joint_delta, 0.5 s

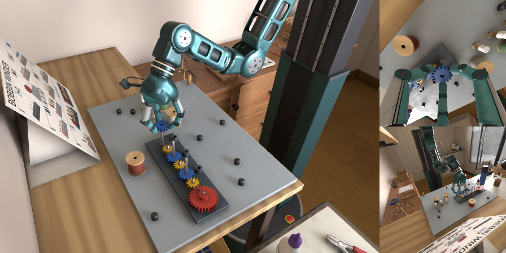R joints 1 19 106 13 -86 163, 524 21 1031, 0 0 -100, -94 -35 0, 38, tips 0 -29 152, 23 13 151, -24 14 152. Torso joints 820. Base. Camera 761 565 1537, -39 -64 -66, -86 51 1

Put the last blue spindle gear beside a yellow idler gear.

R500463409505623471485t500508497i494495497m508491496 B500500500
